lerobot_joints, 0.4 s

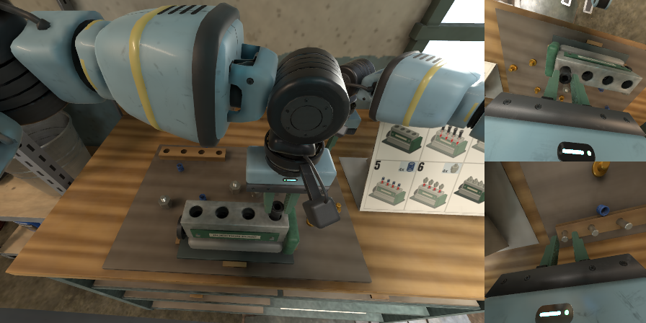R joints 123 27 -106 68 -80 80 -141, 626 -205 64, 0 0 -100, -1 100 0, 26. L joints 133 7 -93 106 105 -85 98, 374 -48 163, 0 -1 -100, -1 100 -1, 23. Torso joints 401. Base. Head 3 48. Camera 195 4 473, 67 4 -74, 6 -100 0
{"right_j1.pos": 122.6, "right_j2.pos": 26.9, "right_j3.pos": -105.6, "right_j4.pos": 68.1, "right_j5.pos": -80.3, "right_j6.pos": 79.6, "right_j7.pos": -140.9, "right_grip.pos": 24, "left_j1.pos": 133.0, "left_j2.pos": 6.7, "left_j3.pos": -92.9, "left_j4.pos": 105.6, "left_j5.pos": 104.9, "left_j6.pos": -84.6, "left_j7.pos": 98.4, "left_grip.pos": 21, "t1.pos": 400.6, "forward.pos": 0.0, "left.pos": 0.0, "turn_left.pos": 0.0, "pan.pos": 3.2, "tilt.pos": 48.1}

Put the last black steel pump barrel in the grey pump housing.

{"right_j1.pos": 122.4, "right_j2.pos": 26.9, "right_j3.pos": -105.5, "right_j4.pos": 68.1, "right_j5.pos": -80.4, "right_j6.pos": 79.4, "right_j7.pos": -140.9, "right_grip.pos": 24, "left_j1.pos": 130.9, "left_j2.pos": 6.4, "left_j3.pos": -94.7, "left_j4.pos": 106.2, "left_j5.pos": 102.3, "left_j6.pos": -82.9, "left_j7.pos": 99.1, "left_grip.pos": 0, "t1.pos": 400.6, "forward.pos": 0.0, "left.pos": 0.0, "turn_left.pos": 0.0, "pan.pos": 3.1, "tilt.pos": 48.1}
